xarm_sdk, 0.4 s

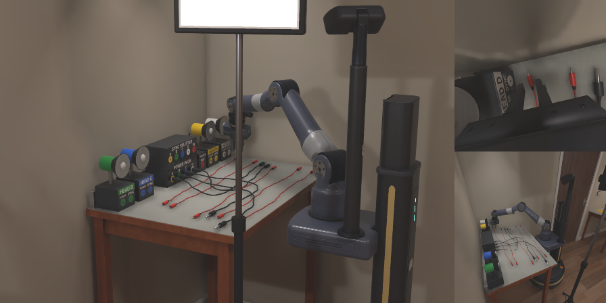R 624 -382 852, 14 -30 -94, -99 -9 -12, 26. Base. Camera -654 2156 1563, 45 -86 -25, -89 -46 0
arm.set_servo_cartesian([624.4, -382.1, 852.2, -172.5, -18.1, -87.3])
arm.set_gripper_position(199)
base.move(0.0, 0.0, 0.0)

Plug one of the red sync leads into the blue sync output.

arm.set_servo_cartesian([629.7, -385.6, 826.7, -172.1, -17.9, -87.9])
arm.set_gripper_position(149)
base.move(-0.1, 0.0, 0.0)
